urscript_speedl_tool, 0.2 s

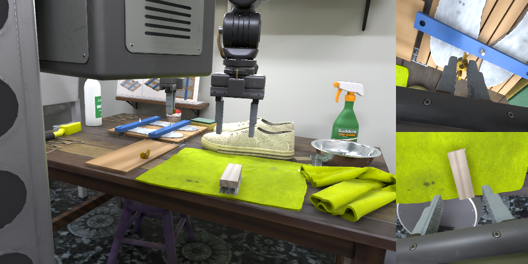R 88 156 676, 0 100 0, 97 0 -24, 60. L -90 191 1097, 0 100 -1, 21 1 98, 17. Base. Camera 291, 1 24 97, 100 -4 0

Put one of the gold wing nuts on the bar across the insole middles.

speedl(in_tool([0.000, 0.000, 0.000, 0.00, 0.00, 0.00]), a=5) # right
rq_move(116) # right
speedl(in_tool([0.010, 0.117, -0.014, 0.00, 0.00, -1.40]), a=5) # left
rq_move(255) # left
set_base([0.000, 0.000, 0.00])
